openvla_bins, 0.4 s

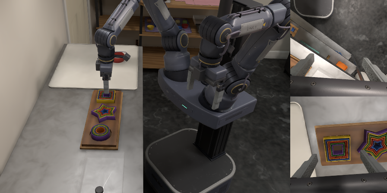R -168 -55 1286, -5 80 59, 3 59 -80, 97. L 184 -4 928, -4 80 60, 54 52 -66, 110. Base. Camera 833, 4 -80 -60

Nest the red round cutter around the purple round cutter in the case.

130 84 188 128 128 128 225 128 128 128 128 128 128 255 128 128 128
